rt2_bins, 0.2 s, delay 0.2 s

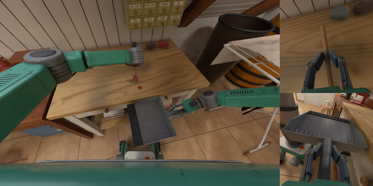R 332 -186 -26, -22 88 -41, 97 24 0, 22. L 690 56 76, 73 19 -66, 26 -97 0, 14. Base. Head 0 55. Camera 116 -3 496, 57 0 -82, 0 -100 0

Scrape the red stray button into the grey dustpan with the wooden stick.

0 128 128 128 128 128 128 255 121 126 121 128 128 128 253 128 128 128 128 128
